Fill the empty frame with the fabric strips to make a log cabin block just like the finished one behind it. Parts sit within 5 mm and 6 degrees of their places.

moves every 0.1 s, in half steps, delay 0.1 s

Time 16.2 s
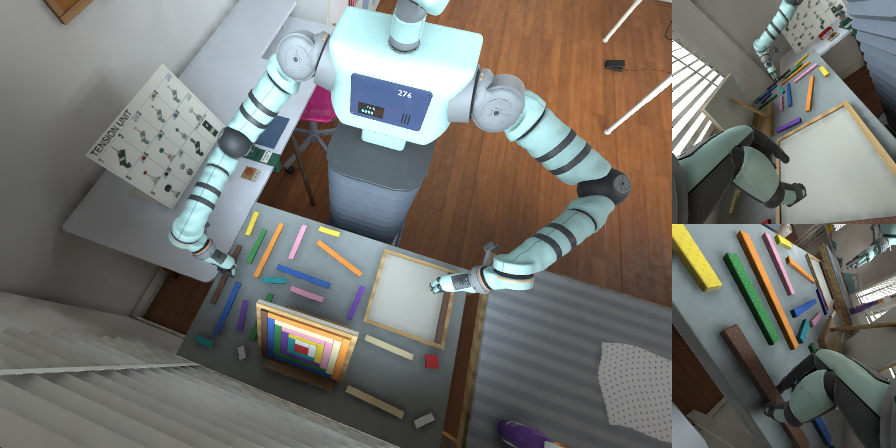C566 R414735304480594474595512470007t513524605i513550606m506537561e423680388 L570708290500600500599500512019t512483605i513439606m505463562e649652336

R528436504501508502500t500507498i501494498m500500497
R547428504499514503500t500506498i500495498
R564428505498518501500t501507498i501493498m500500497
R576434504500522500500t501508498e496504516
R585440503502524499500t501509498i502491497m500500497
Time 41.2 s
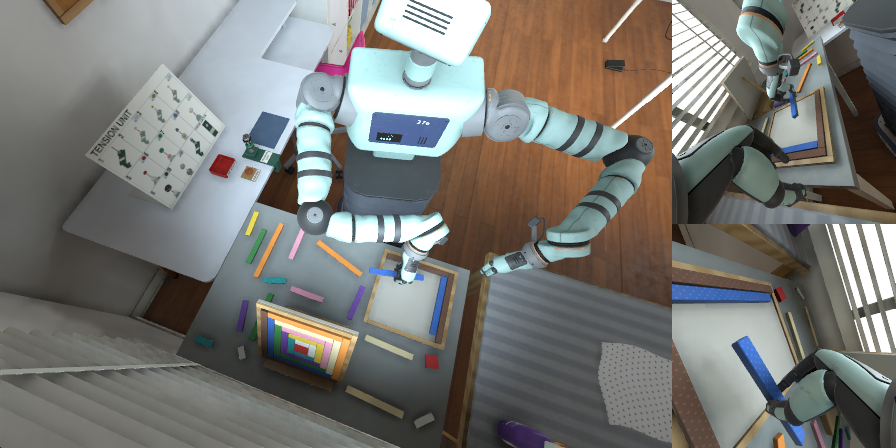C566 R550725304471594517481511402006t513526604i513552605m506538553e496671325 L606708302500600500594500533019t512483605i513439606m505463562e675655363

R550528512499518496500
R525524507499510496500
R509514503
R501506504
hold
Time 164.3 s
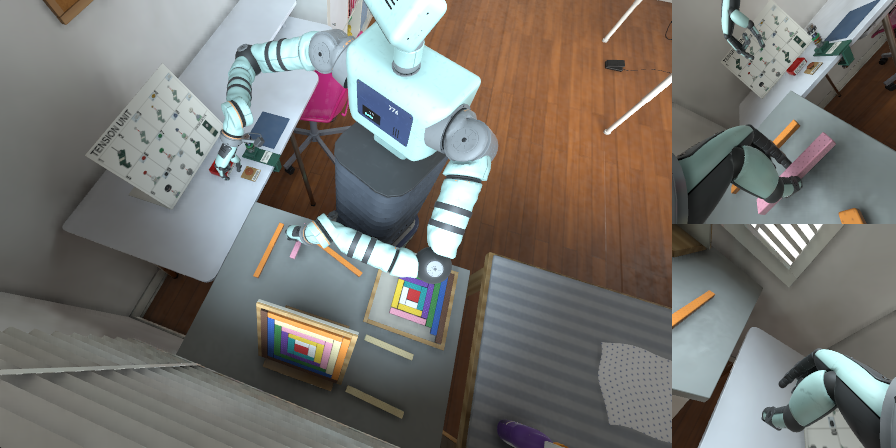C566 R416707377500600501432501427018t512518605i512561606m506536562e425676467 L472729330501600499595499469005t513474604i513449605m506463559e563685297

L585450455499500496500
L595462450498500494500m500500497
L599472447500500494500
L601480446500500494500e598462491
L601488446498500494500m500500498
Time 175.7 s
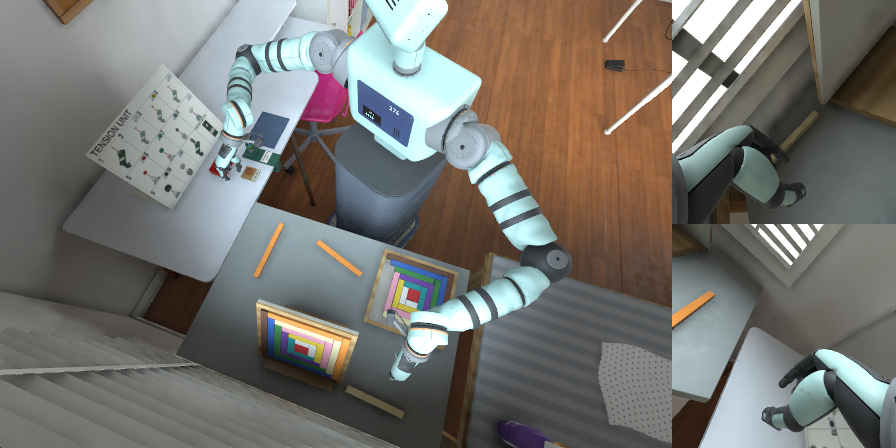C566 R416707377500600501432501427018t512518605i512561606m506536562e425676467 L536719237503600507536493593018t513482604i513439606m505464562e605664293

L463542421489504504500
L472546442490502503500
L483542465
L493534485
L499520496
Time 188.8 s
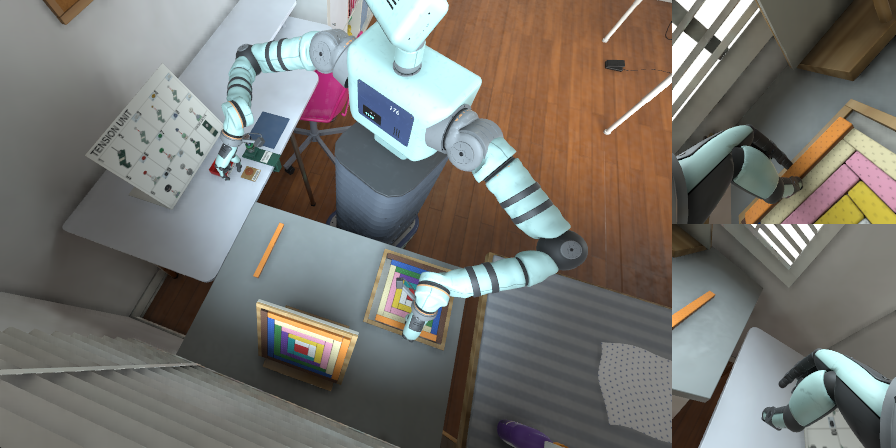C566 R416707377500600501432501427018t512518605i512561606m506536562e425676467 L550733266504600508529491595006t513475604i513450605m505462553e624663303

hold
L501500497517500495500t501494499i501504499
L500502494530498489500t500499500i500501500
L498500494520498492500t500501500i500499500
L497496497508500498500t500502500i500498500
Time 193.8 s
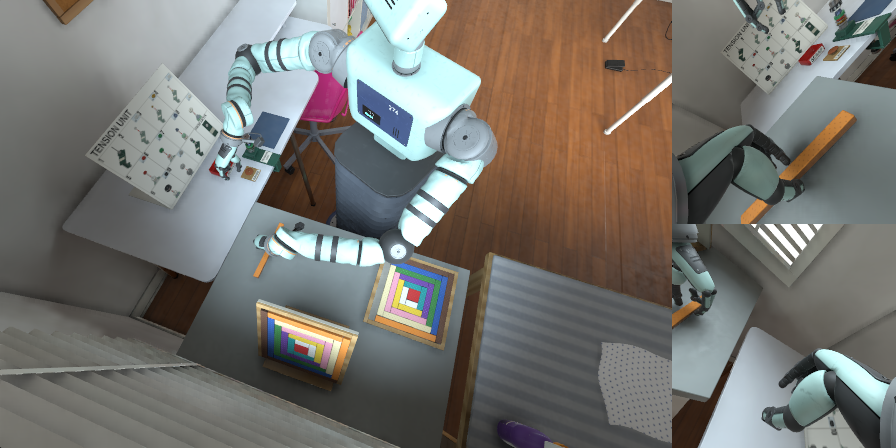C566 R416707377500600501432501427018t512518605i512561606m506536562e425676467 L445737325500600500594500467011t513477605i513443605m506463562e539689312

Lt500496500i500504500
L504490501t499496500i500504500
L513470496t500499500i500501500
L527450492t500495498i500505498m500500499
L557442482t501491497i501509497m500500497
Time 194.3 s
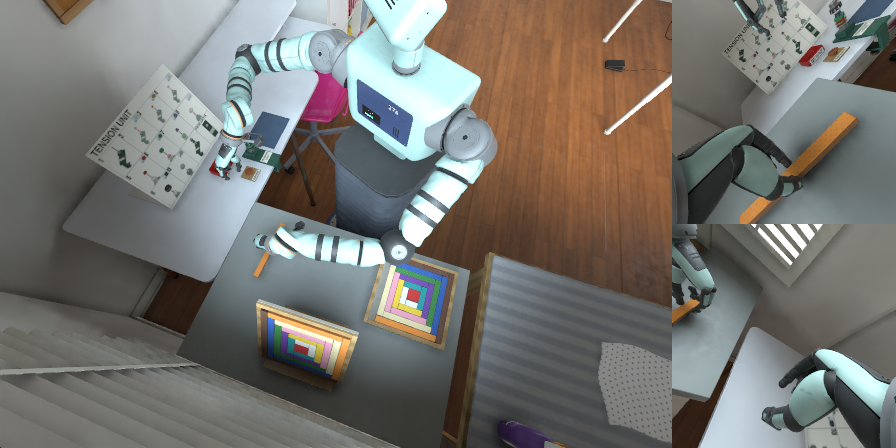C566 R416707377500600501432501427018t512518605i512561606m506536562e425676467 L446733324500600500595500467007t513474605i513446606m506463562e541687309

L585442472t501489497i502510497
L606452465499500498500m500500497
L616464462m500500497
L620476461501500496500t501490497e609490466
L623482458m500500497
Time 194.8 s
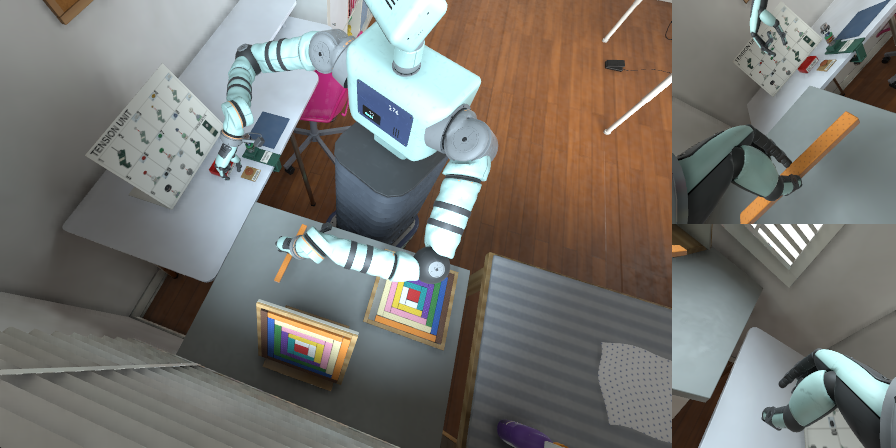C566 R416707377500600501432501427018t512518605i512561606m506536562e426676468 L471721316500600499595500468005t513473604i514448605m506463558e568684296

L623488458501498496500
L624494460
L624500460501500496500m500500498
L623508458
L621516458
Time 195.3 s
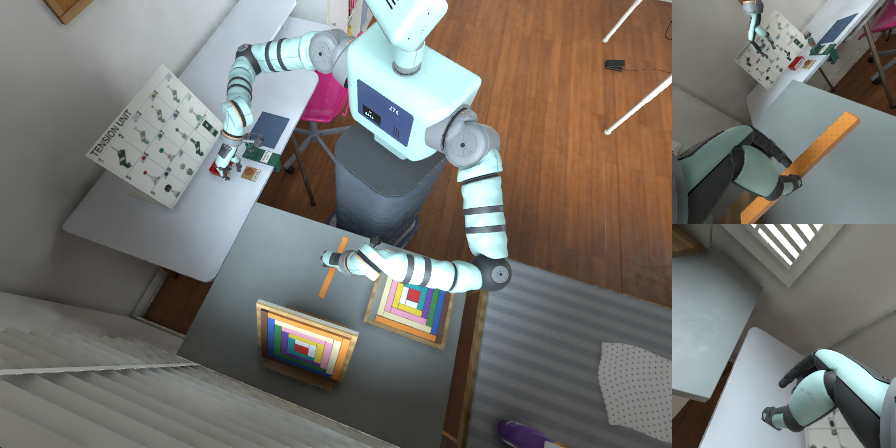C566 R416707377500600501432501427018t512518605i512561606m506536562e425676468 L504719304502600498595497469004t513472604i514448605m506463555e601676295

L618522462499498496500m500499498e604468531
L603528466
L582534473
L553536482
L529530491
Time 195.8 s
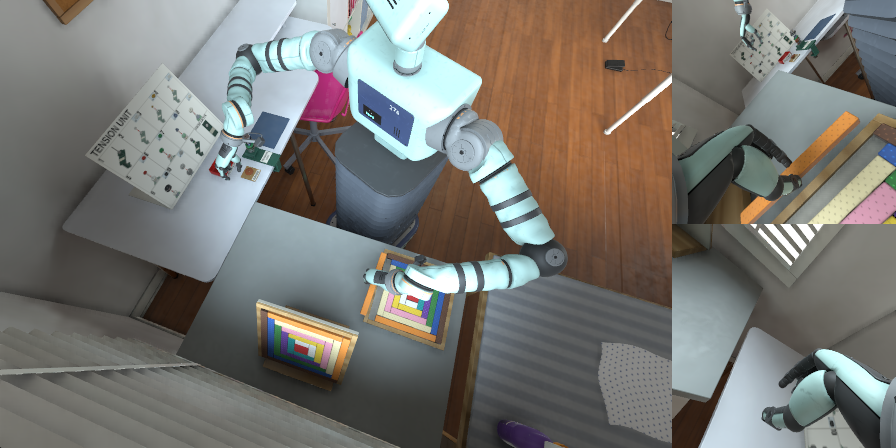C566 R416707377500600501432501427018t512518605i512561606m506536562e426676467 L531727295504600498595496469005t513472604i514448605m506462553e621670302

L511518496
L503506501499500498500
hold
hold
hold
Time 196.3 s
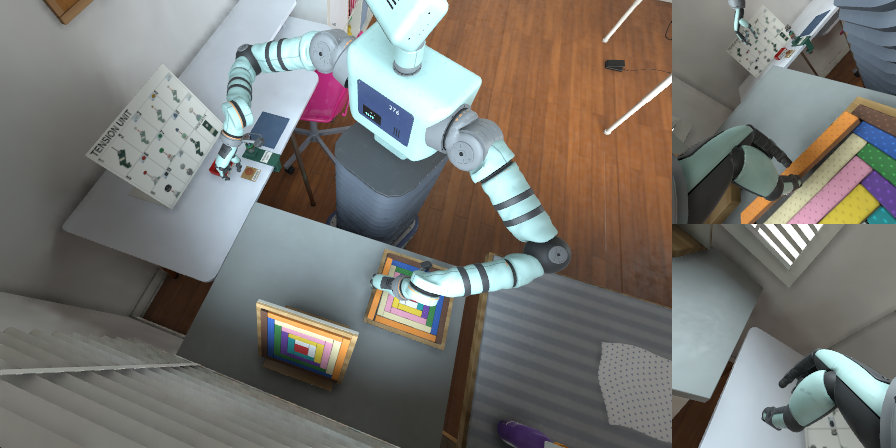C566 R416707377500600501432501427018t512518605i512561606m506536562e425676467 L533731294505600498595495469005t513472604i514448605m506462553e622671303

hold
hold
L499498503
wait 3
L499494503498494494500t502490497
L494494502495490491500
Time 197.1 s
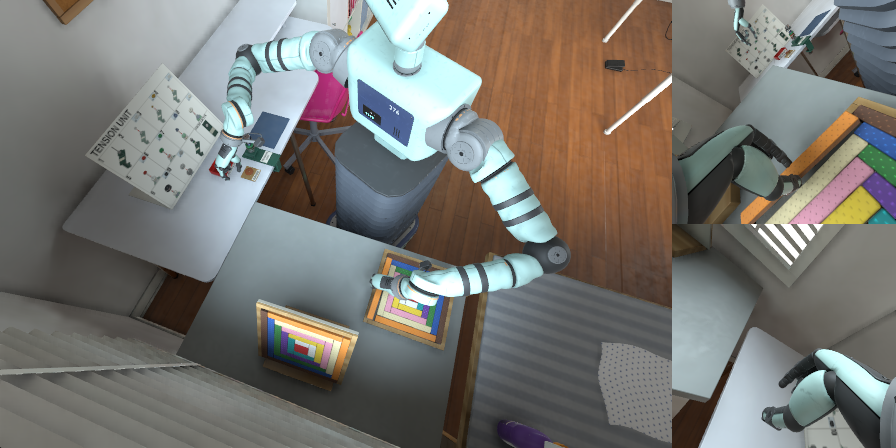C566 R416707377500600501432501427018t512518605i512561606m506536562e425676467 L533731295505600498595494470005t513472604i514448605m506462553e621671303

L496502501
L501510502499498498500
L507508502
L510502499
L508498500
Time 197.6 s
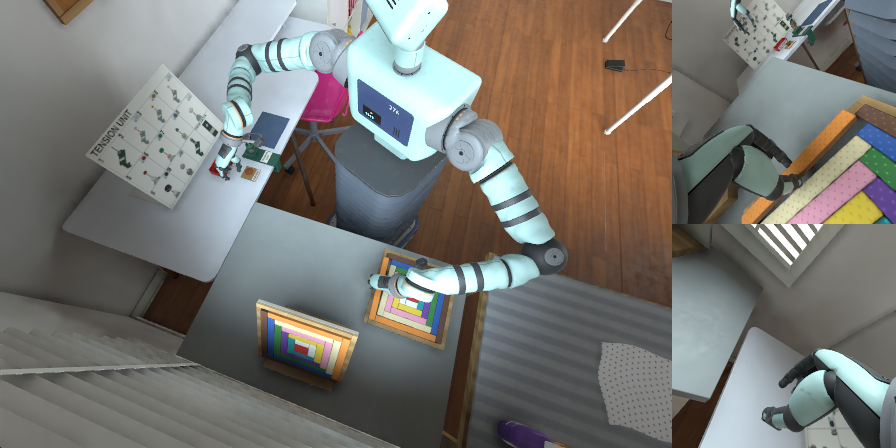C566 R416707377500600501432501427018t512518605i512561606m506536562e425676467 L533733295509600497596490474005t514473604i514448605m506462553e620672302

L505496503
L504496505
L502498508
hold
hold
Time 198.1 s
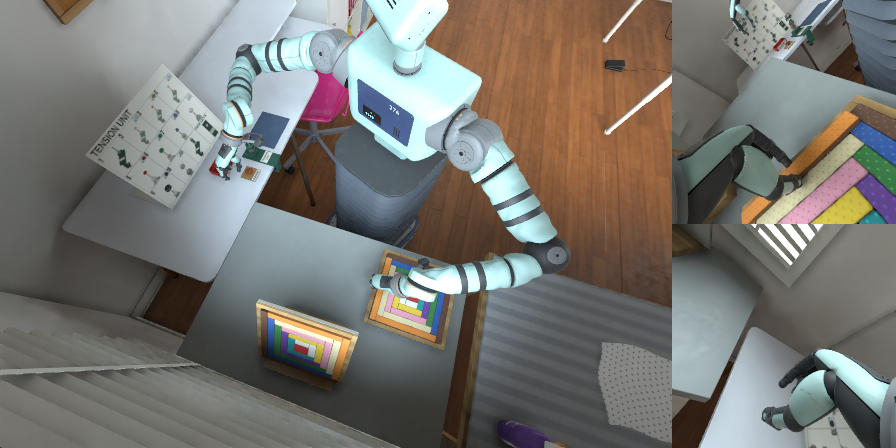C566 R416707377500600501432501427018t512518605i512561606m506536562e425676467 L534733295509599497596490474005t513472604i514447605m506462553e621671303

hold
L501496504
hold
hold
hold
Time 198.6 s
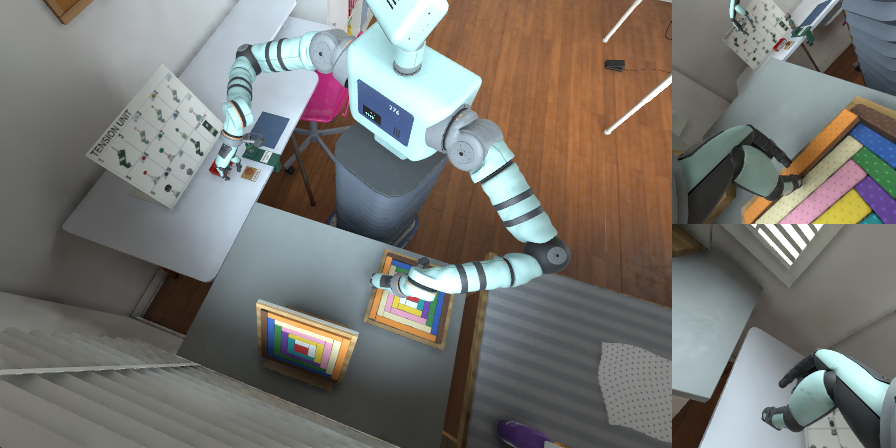C566 R416707377500600501432501427018t512518605i512561606m506536562e425676467 L534733295509600497596490474005t513472604i514448605m506462553e621671303

hold
hold
hold
hold
hold
L502496499
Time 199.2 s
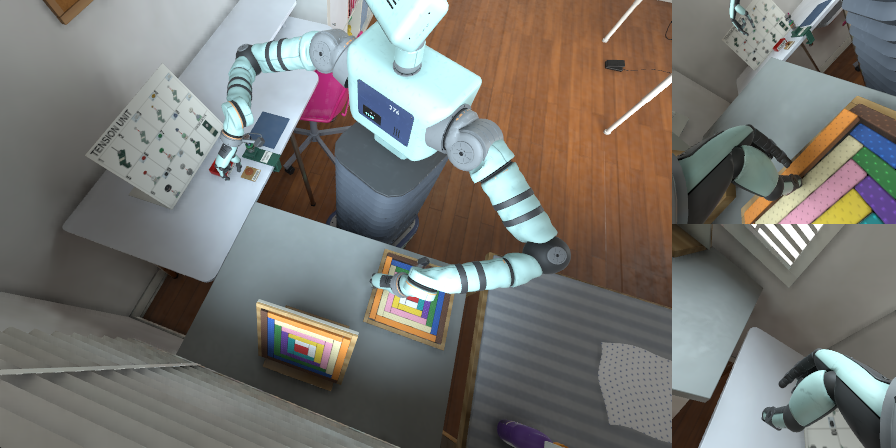C566 R416707377500600501432501427018t512518605i512561606m506536562e425676467 L534733295509600497596490474005t513472604i514448605m506462553e621671303

L501496497
L499498498
L499498498
hold
hold
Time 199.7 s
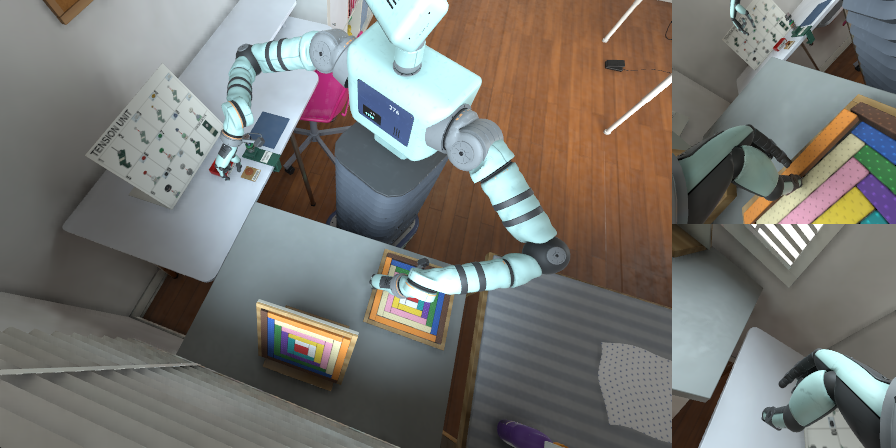C566 R416707377500600501432501427018t512518605i512561606m506536562e425676467 L534733294509600497596490474005t514472604i514448605m506462553e621671303

Lt503490496i500509497
hold
hold
L501500502494500495500t501495499i501504499
L501502504491500492500t500500501i501500500
L499500504491500492500t500501500i501499500
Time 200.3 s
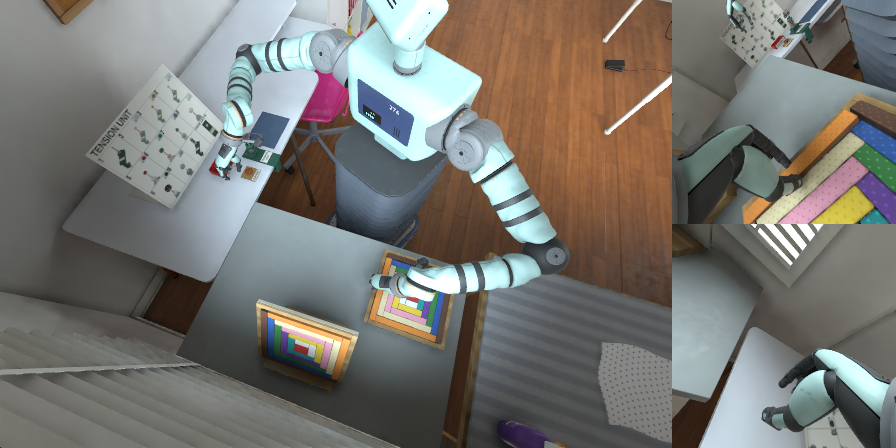C566 R416707377500600501432501427018t512518605i512561606m506536562e425676467 L534733295512599493596486474006t514473604i513447605m506462553e620671302

L499498503491500492500t500502500i500498500
Lt500502500i500498500
L501496502t500503500i500497500
Lt500508500i500494500m500501504
L503494501i499495500m500500505
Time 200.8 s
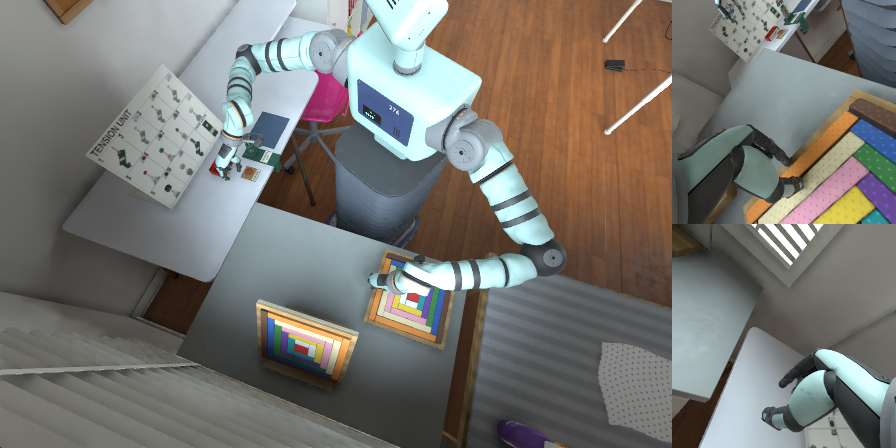C566 R416707377500600501432501427018t512518605i512561606m506536562e425676467 L533733295516598490595482475012t513477604i514443605m506462553e619671301

L503484501t499505500m500500505
L501476502m500500505
L501474502
L501476502i500499500m500501504
L501482502
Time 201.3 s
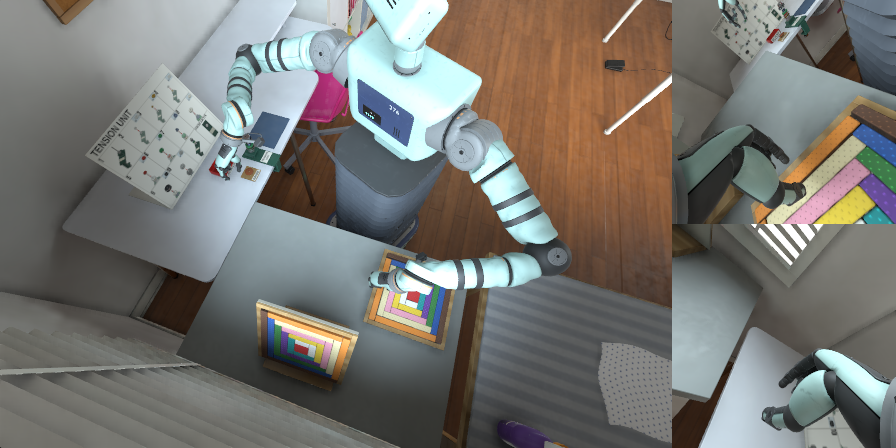C566 R416707377500600501432501427018t512518605i512561606m506536562e425676467 L534728295516598490595482475018t513482604i513439605m506463561e619668301

L501490502
hold
hold
hold
L511474507501502497500
L524454516501502496500
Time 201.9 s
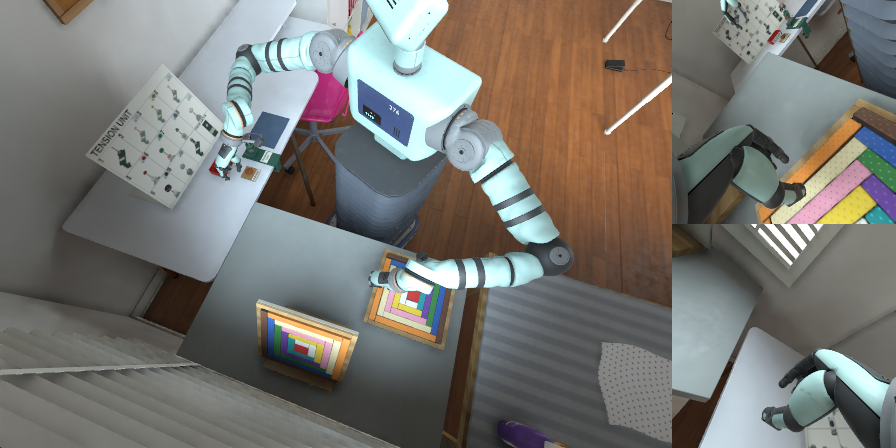C566 R416707377500600501432501427018t512518605i512561606m506536562e425676467 L534726295516598490595482474018t513482604i513439605m506464562e620665300

L547452531500502494500
L571458547501502491500
L587476557502502487500
L592496560502502487500
L581518552503502489500
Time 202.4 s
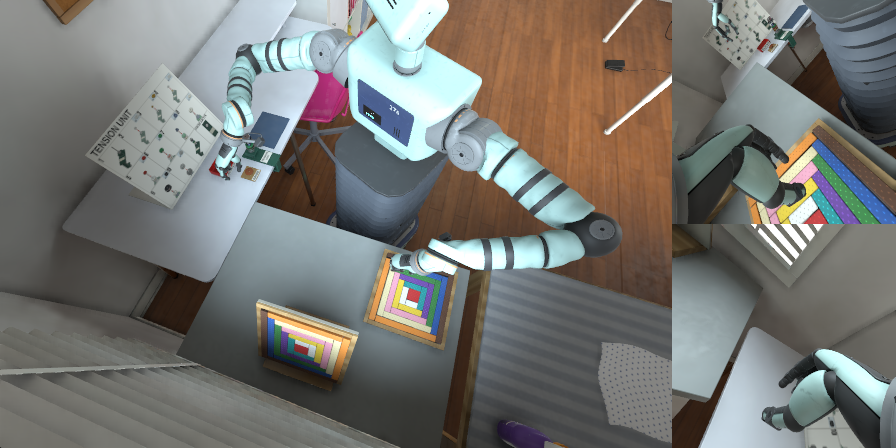C566 R416707377500600501432501427018t512518605i512561606m506536562e425676467 L553718307525596490592474472018t513482604i513439605m506464562e629639307

L564532543503502489500
L539536526
L520532511
L510522505
L503514503499500498500
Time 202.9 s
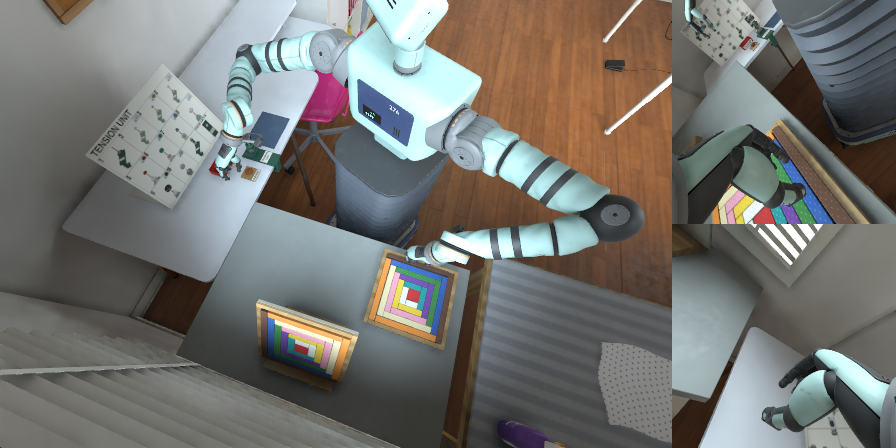C566 R416707377500600501432501427018t512518605i512561606m506536562e425676467 L563727313529595491591469471018t513482604i513439605m506464562e631636309

L501508502
L501506502
L501508502
L503510501
L503508501
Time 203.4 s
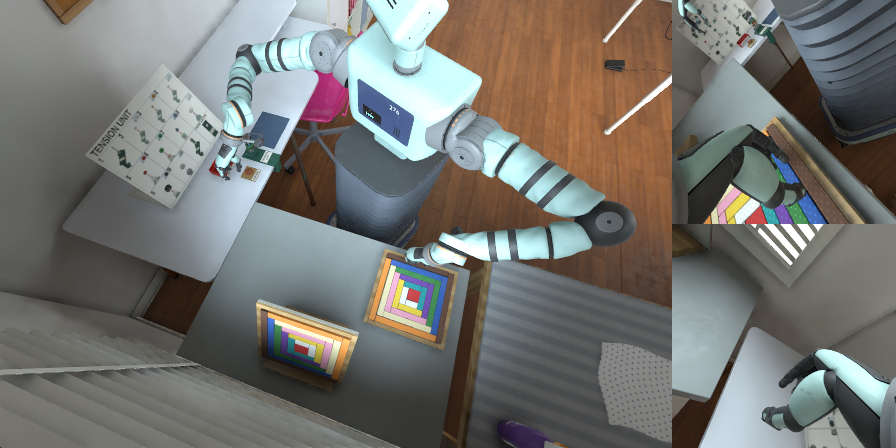C566 R416707377500600501432501427018t512518605i512561606m506536562e425676467 L563730313530595491591469471018t513482604i513439605m506464562e632641308

L501506502
L501504502
hold
hold
hold
L499488503
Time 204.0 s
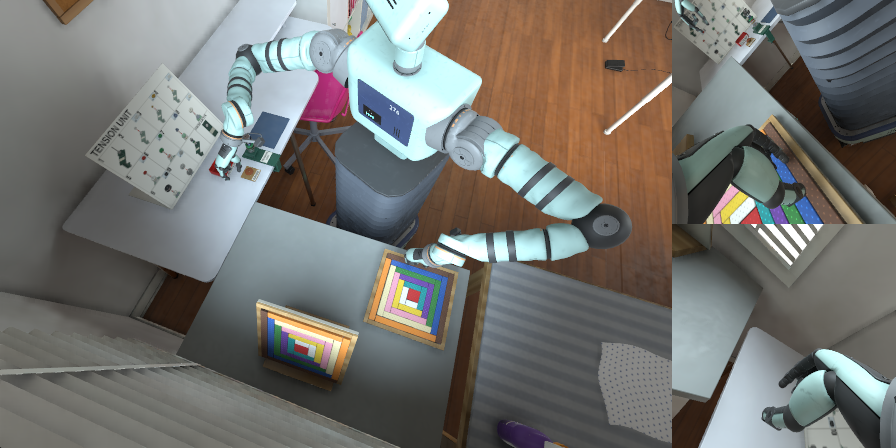C566 R416707377500600501432501427018t512518605i512561606m506536562e425676467 L563731313530595490590469471018t513482604i513439605m506464562e632643308

L499474503
L499464503
L501462502
L501474502
hold
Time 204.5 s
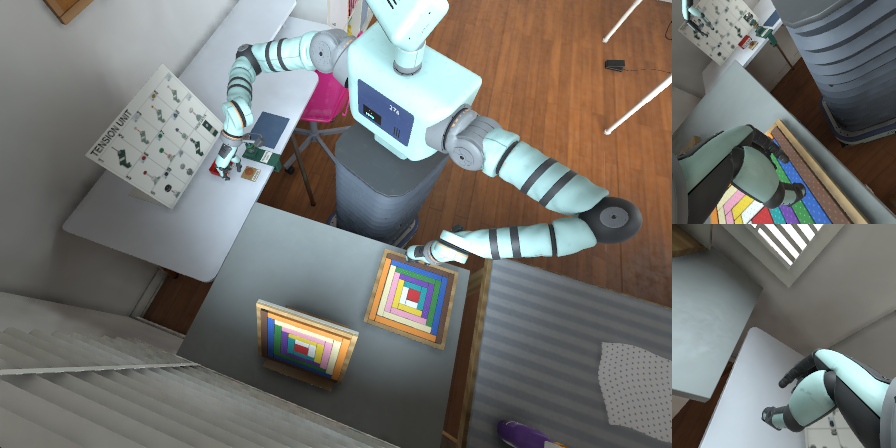C566 R416707377500600501432501427018t512518605i512561606m506536562e425676467 L562724313530595490590468471018t513482604i513439605m506464562e630634309

hold
hold
hold
hold
L505472494501496502500t500506500i500494500
L510448486504488505500t500512500i500489500
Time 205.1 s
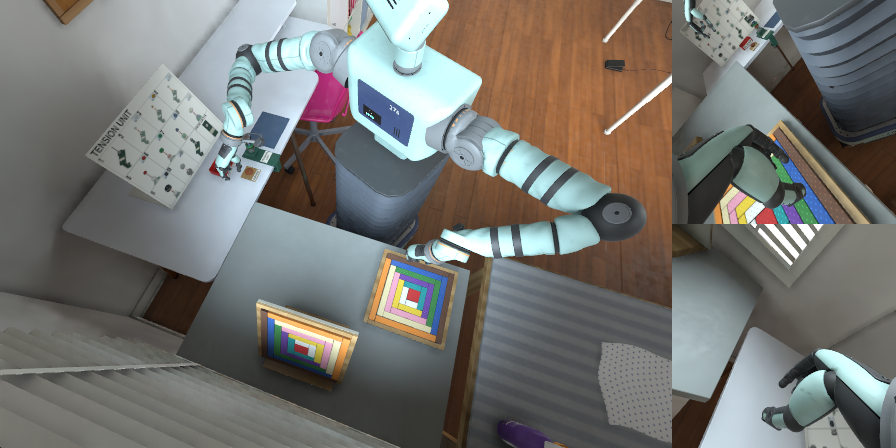C566 R416707377500600501432501427018t512518605i512561606m506536562e425676467 L563722313529595491591469472020t512483604i513438605m506464562e629629309

L521436473505474509500t500516500i500484500
L531430451502458514500
L537434436498448520500
L543442435498444521500
L544452434498444520500e549498562
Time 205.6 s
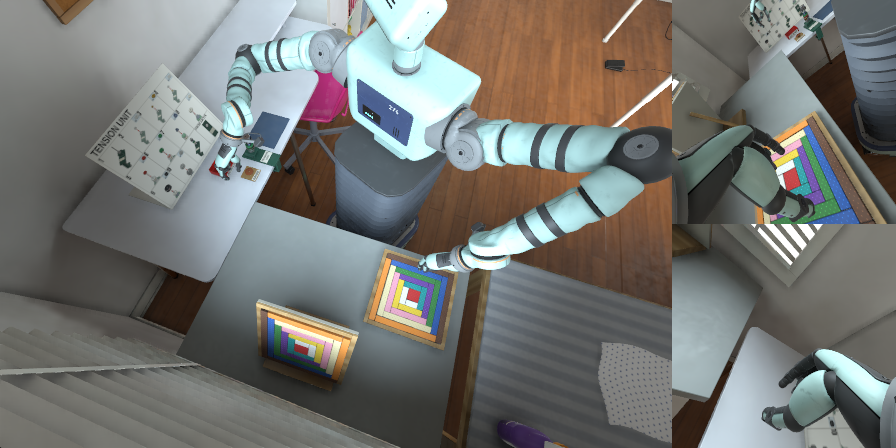C566 R416707377500600501432501427018t512518605i512561606m506536562e425676467 L570705300517599501598483510043t512499604i513422605m506464562e627604326

L543458436496446520500t500501500e546510555
L538466446495452516500e536512543
L530472455495460512500e525510532
L522480468497470509500e512506519
L514488479495480506500e506502513
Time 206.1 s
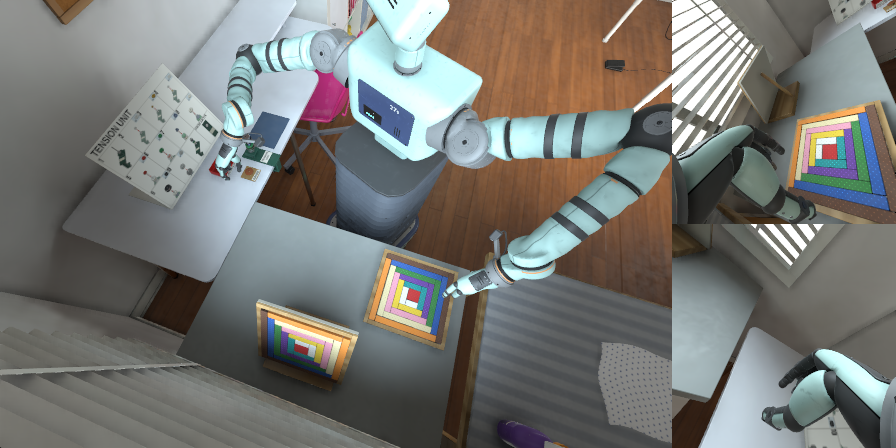C566 R416707377500600501432501427018t512518605i512561606m506536562e425676467 L579697286501600502587498549044t512500604i513422605m506464562e636607337

L507492489497490503500e502500506
Le500498500
L503496501
hold
hold
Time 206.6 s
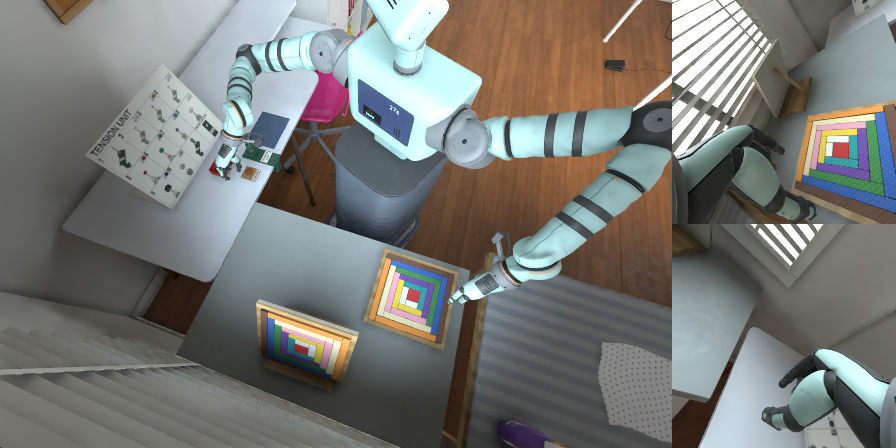C566 R416707377500600501432501427018t512518605i512561606m506536562e425676467 L579696284500600500585500553044t512500604i513422605m506464562e637607338

hold
hold
hold
hold
hold
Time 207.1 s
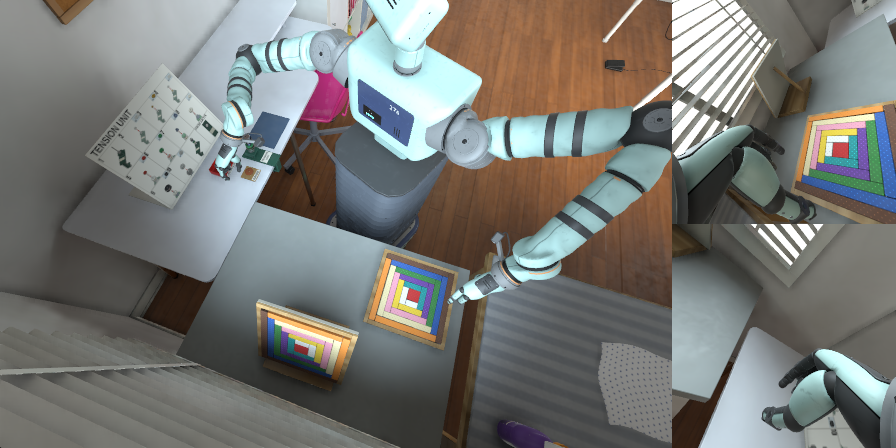C566 R416707377500600501432501427018t512518605i512561606m506536562e425676467 L579696284500600500585500553044t512500604i513422605m506464562e637607338

hold
hold
hold
hold
hold
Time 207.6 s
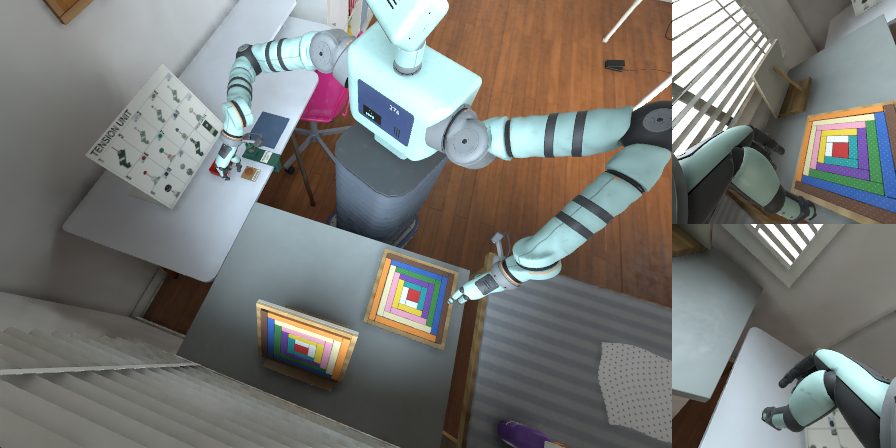C566 R416707377500600501432501427018t512518605i512561606m506536562e425676467 L579696284500600500585500553044t512500604i513422605m506464562e637607338

done
